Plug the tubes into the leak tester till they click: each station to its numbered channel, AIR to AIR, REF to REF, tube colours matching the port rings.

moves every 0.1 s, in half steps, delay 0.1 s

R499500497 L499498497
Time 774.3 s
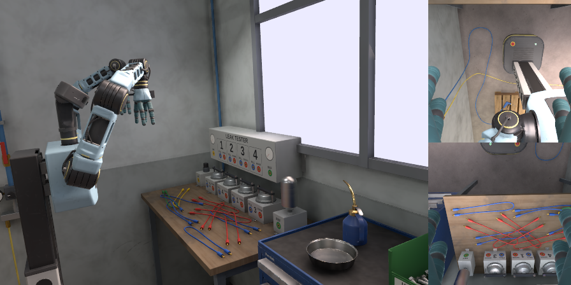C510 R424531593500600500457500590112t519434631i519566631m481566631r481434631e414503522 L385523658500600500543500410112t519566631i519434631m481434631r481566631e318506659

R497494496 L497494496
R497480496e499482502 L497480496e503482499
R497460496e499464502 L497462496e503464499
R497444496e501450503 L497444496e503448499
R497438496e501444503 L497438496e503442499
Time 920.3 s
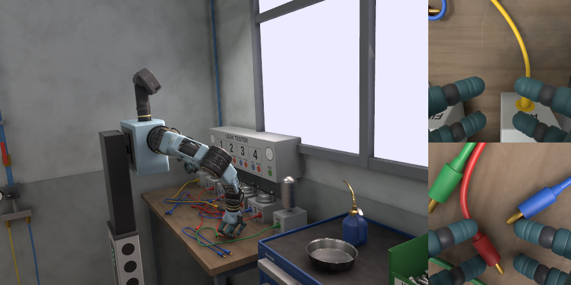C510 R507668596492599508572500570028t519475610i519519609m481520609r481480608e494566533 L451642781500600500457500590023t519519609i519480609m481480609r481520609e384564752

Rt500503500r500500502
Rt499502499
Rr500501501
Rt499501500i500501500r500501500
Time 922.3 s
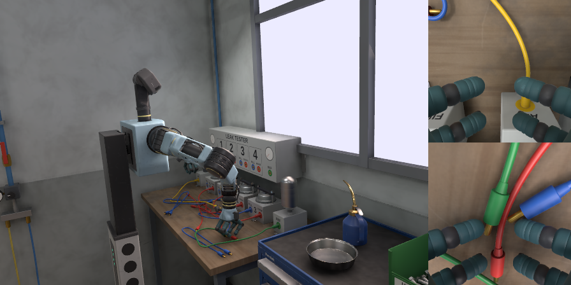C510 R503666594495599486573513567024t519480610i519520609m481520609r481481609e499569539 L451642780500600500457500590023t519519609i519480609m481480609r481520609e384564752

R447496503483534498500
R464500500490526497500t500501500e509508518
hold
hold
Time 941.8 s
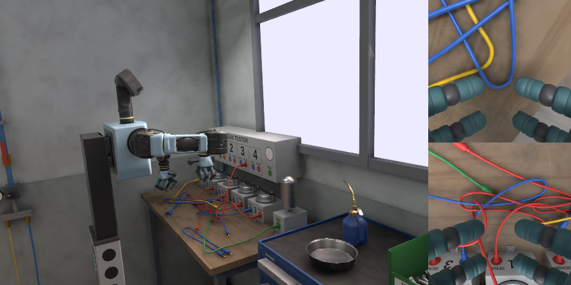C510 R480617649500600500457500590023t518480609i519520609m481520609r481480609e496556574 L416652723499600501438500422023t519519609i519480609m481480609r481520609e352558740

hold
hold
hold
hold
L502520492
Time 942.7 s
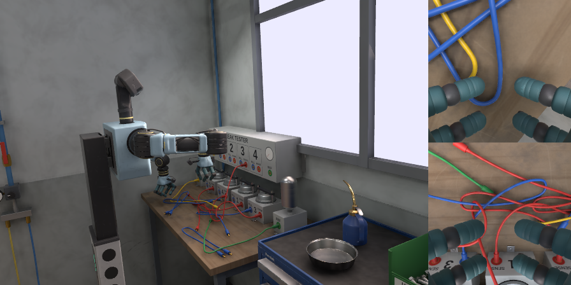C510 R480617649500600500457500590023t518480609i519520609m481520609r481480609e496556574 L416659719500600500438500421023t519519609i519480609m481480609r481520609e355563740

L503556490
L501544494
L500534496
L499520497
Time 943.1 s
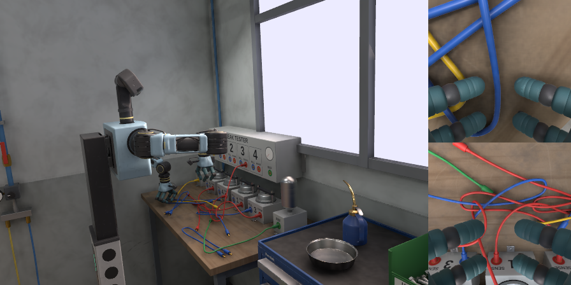C510 R480617649500600500457500590023t518480609i519520609m481520609r481480609e496556574 L417668717500600499438499421023t519519609i519480609m481480609r481520609e359569740

hold
Lt500495500i500505500m500504500r500496500
Lm500504501r500496501
Lm500504501r500496501
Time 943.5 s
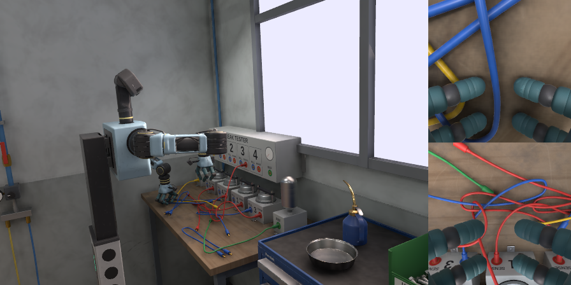C510 R480617649500600500457500590023t518480609i519520609m481520609r481480609e496556574 L417670717501600500438500422020t519518608i519481608m481481608r481519608e359570739

Lt500496501i500504501m500504501r500496501
Lt500496501i500504501m500504501r500496501
Lt500496501i500504501m500504501r500496501
Lt500496501i500504501m500504501r500496501
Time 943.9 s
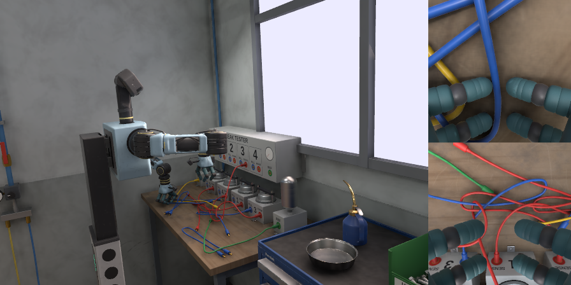C510 R480617649500600500457500590023t518480609i519520609m481520609r481480609e496556574 L417670717501600500438500422008t519512608i519487608m481486608r481513608e359570739

Lt500496501i500504501m500504501r500496501
Lt500496501i500504501m500504501r500496501
Lt500496501i500502501m500504501r500496501
Lt500501501i500499501m500504501r500496501
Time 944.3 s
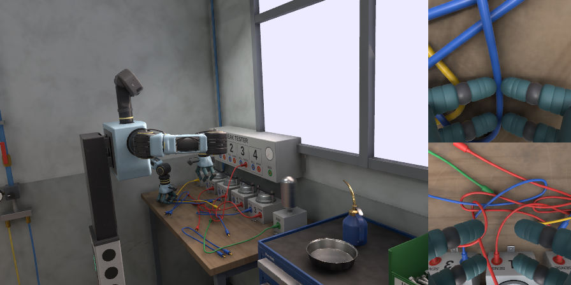C510 R480617649500600500457500590023t518480609i519520609m481520609r481480609e496556574 L417670717501600500438500422002t519508609i519490609m481491608r481509608e359570739

Lt500501500m500505500r500495500
Lt500499499i500502499m500502499r500498499
Lt500496498i500505497m500504497r500496497
Lt500494497i500508495m500506495r500493495
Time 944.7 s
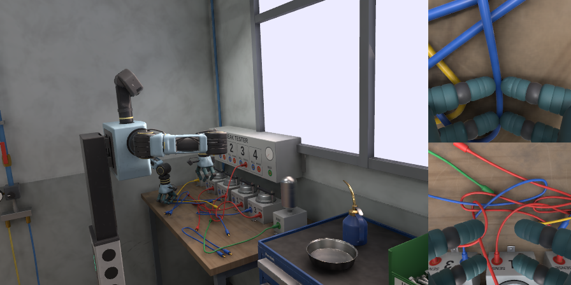C510 R480617649500600500457500590023t518480609i519520609m481520609r481480609e496556574 L417670717500600500438500422003t519508609i519489609m481492609r481508609e359570739

Lm500507495r500493495
hold
hold
L500470500499502502500
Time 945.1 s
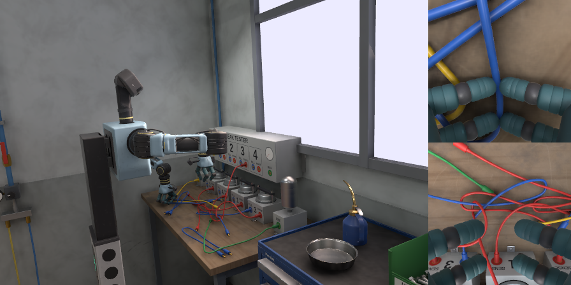C510 R480617649500600500457500590023t518480609i519520609m481520609r481480609e496556574 L417670717501600500438500422001t519507608i519490609m481492608r481508608e359570739

L504434500
L510392498500504500500
L512368497502506501500
L516356494502508501500i500508495
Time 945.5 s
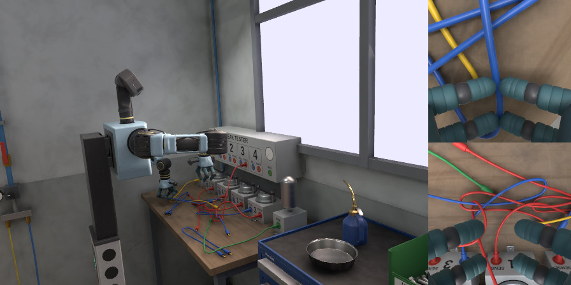C510 R480617649500600500457500590023t518480609i519520609m481520609r481480609e496556574 L418660718500600499437500422001t519507609i519489609m481492608r481508608e357566740

L520352496500510500500
L524352496500510500500
L526350497499512502500
L527350495499512502500
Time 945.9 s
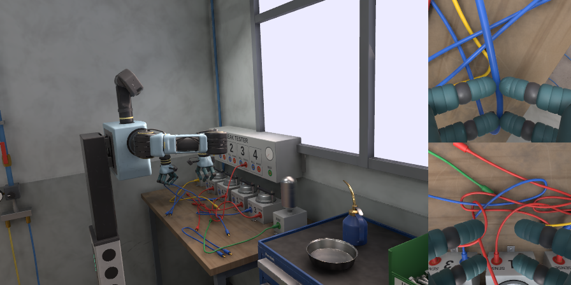C510 R480617649500600500457500590023t518480609i519520609m481520609r481480609e496556574 L422638717501600500433500425001t519507609i519489609m481492608r481508609e353558740

L528350493499514502500
L529350494500514500500
L529350494500514500500
L530350497500514500500
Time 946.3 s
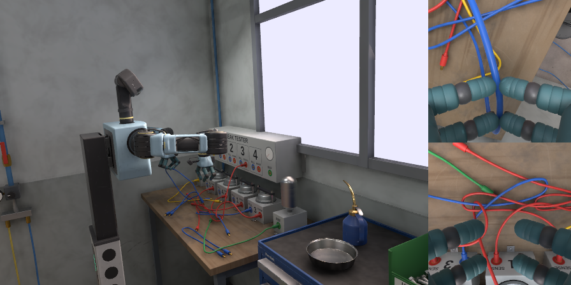C510 R480617649500600500457500590023t518480609i519520609m481520609r481480609e496556574 L427615717501600500428500430001t519507609i519489609m481492608r481508609e353554740

L529350496499516502500
L529350494499516502500e569506518
L529350494500516500500e586502515
L529352494502516501500e591488515
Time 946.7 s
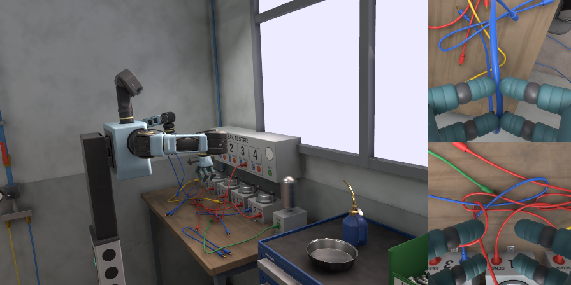C510 R480617649500600500457500590023t518480609i519520609m481520609r481480609e496556574 L432592717500600499423500436001t519507609i519489609m481492608r481508609e360555742

Re501500498 L529358496502516501500e582464511
L517390506502516501500e552454503
L505432518500516500500e513458500
L486500529500516500500e470484497
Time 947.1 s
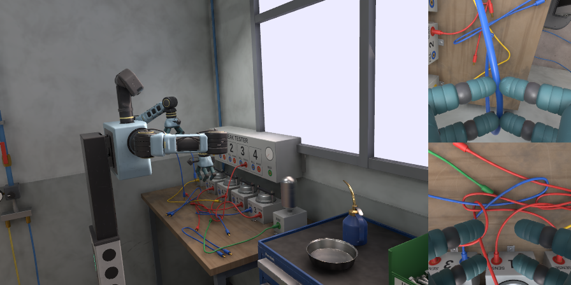C510 R480617649500600500457500590023t518480609i519520609m481520609r481480609e496556574 L436572717500600500418500443001t519507609i519489609m481492608r481508609e372551744

L472562535500516500500e437502492
L463608540500516500500
L458628540500516500500
L454634540500516500500
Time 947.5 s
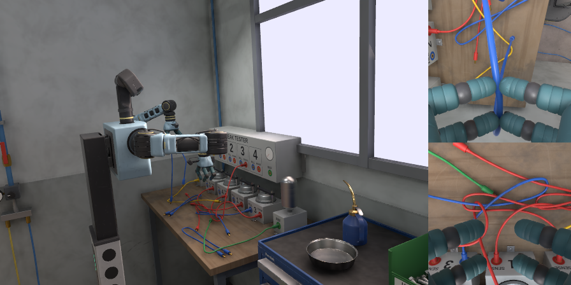C510 R480617649500600500457500590023t518480609i519520609m481520609r481480609e496556574 L432581723500600499413500450001t519507609i519490609m481492608r481508609e364550743

L452634539501516498500
L446630543503516499500
L441626547501516498500
L435620551500516500500
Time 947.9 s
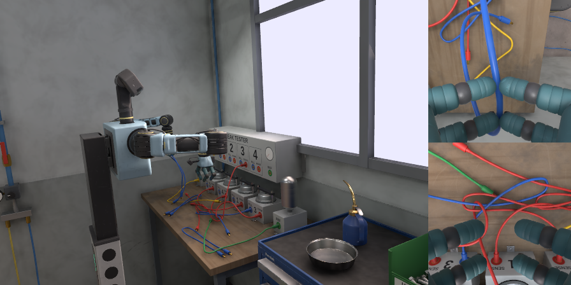C510 R480617649500600500457500590023t518480609i519520609m481520609r481480609e496556574 L425602730500600499409500458001t519507609i519490609m481492608r481508609e350551739

L433618556500514500500
L430616557502514501500
L429614559503514499500
L427614558503514499500
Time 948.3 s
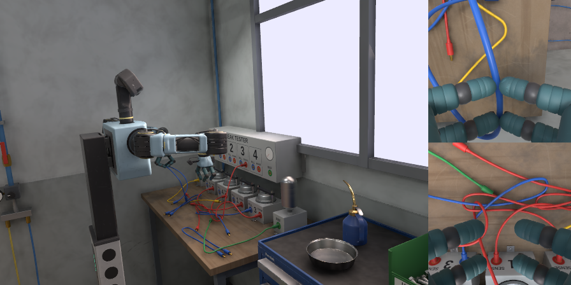C510 R480617649500600500457500590023t518480609i519520609m481520609r481480609e496556574 L415621739500600499406499465001t519507609i519490609m481492608r481508609e342549735

L427614558503512499500
L427614558503512499500
L430616557502510501500
L433616556502510501500
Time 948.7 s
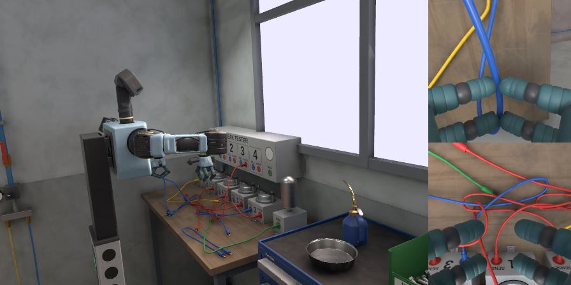C510 R480617649500600500457500590023t518480609i519520609m481520609r481480609e496556574 L404640749500600499404500472001t519507609i519490609m481492608r481508609e339547733

L437616552500510500500
L445608544501508498500
L453598537503506499500
L463582531503504499500
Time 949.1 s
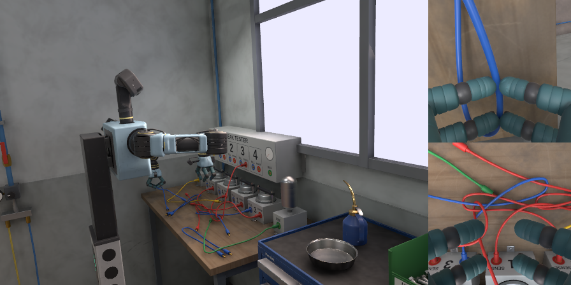C510 R480617649500600500457500590023t518480609i519520609m481520609r481480609e496556574 L395658757500600499403500477001t519507609i519490609m481492608r481508609e342550735

L471568524
L480546515
L488526505502502501500
hold
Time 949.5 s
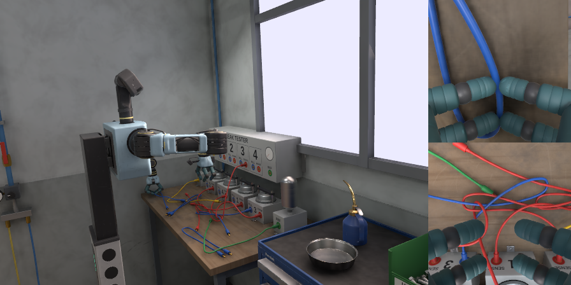C510 R480617649500600500457500590023t518480609i519520609m481520609r481480609e496556574 L390668761500600499402500478001t519507609i519490609m481492608r481508609e346554737

hold
hold
hold
L500494500t500497500i500506498m500505499r500495499
L502492501501498498500t500509512i500494511m500492512r500507512
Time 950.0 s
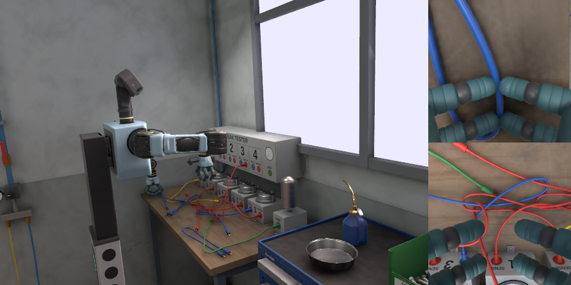C510 R480617649500600500457500590023t518480609i519520609m481520609r481480609e496556574 L390669761500600500402500479001t519507609i519490609m481492608r481508609e347555738

L502490501t500526519i500479518m500477519r500523519
L501490498t500536519i500467519m500464520r500536520
L495498496t500536513i500467513m500466513r500535513
L493510496t500534507i500467507m500466507r500537507
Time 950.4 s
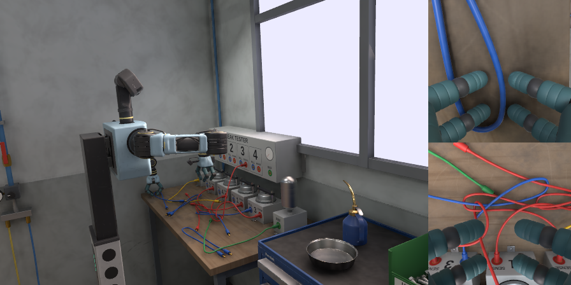C510 R480617648500600500457500590023t518480609i519520609m481520609r481480609e496556574 L391666761501600500403501478027t518520624i519477624m481478624r481520624e346554737

L493514501t501532501i500474501m500472501r500532501
L492512503t501526499i500481500m500478499r500526499
L499508502t500511499r500519498
L504502502t500495501i500504501m500505501r500497501
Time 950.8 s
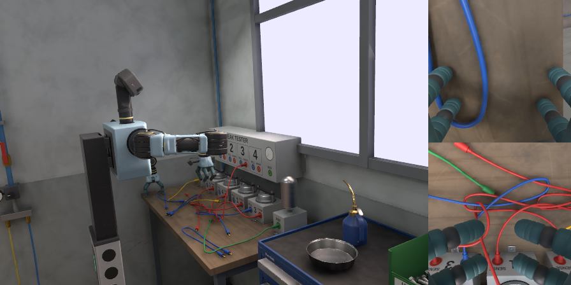C510 R480617648500600500457500590023t518480609i519520609m481520609r481480609e496556574 L391665761500600501403500478098t519558630i519443631m481446631r481552631e346553737

L513494502t499484502i500516502m500519502r500479502
L514490503t500480502i500524502m500527501r500471501
L515488501i500520501m500522500r500475500
L512486499t500491500i500514500m500515499r500483499
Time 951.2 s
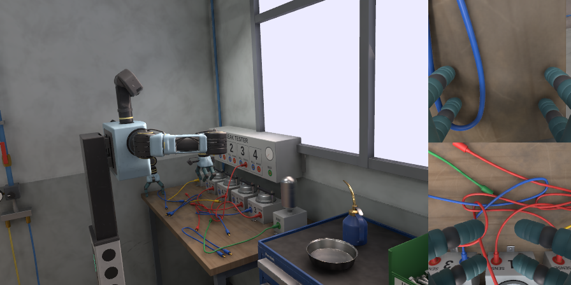C510 R480617649500600500457500590023t518480609i519520609m481520609r481480609e496556574 L392664762500600500403500478079t519548632i519452632m481455632r481546632e345553737

L510486498t500503499i500495498m500491499r500509499
L509486500
L509488500r500513500
L509488500
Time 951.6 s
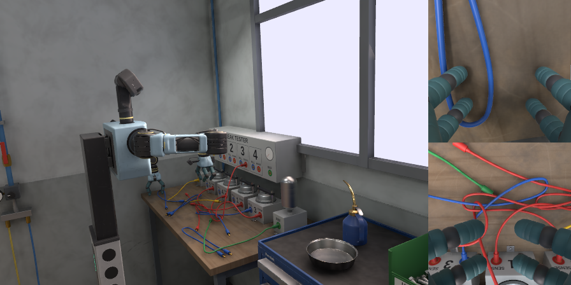C510 R480617649500600500457500590023t518480609i519520609m481520609r481480609e496556574 L393663762500600500403500478069t519544631i519458632m481460631r481540631e345553737

L509488500
L509488500
L507490499
L507488499
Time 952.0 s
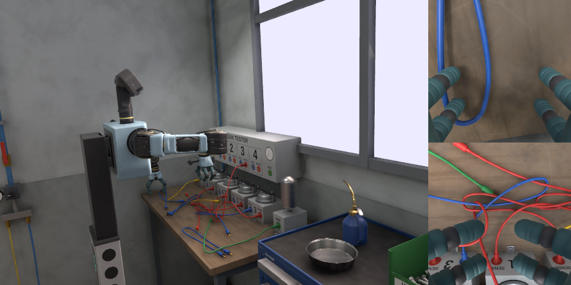C510 R480617649500600500457500590023t518480609i519520609m481520609r481480609e496556574 L395661763500600500403500478075t519546631i519454631m481455631r481545631e345553737

L509482500
L509474500
L507462499
L501450498
